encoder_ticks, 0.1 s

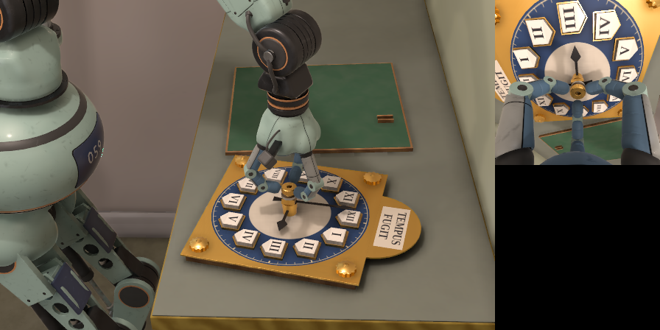R joints 23 34 96 4 44 -163, 473 -203 63, -1 0 -100, -73 68 1, 28, tips 0 -22 133, 19 11 133, -19 11 133. Torso joints 287. Base. Camera 597 -1147 781, -16 80 -57, 99 16 -5
2306,2440,3141,2093,2543,199,28,0,-22,133,19,11,133,-19,11,133,287,0,0,2048

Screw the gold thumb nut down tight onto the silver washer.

2306,2439,3143,2097,2541,123,28,0,-22,133,19,11,133,-19,11,133,287,0,0,2048
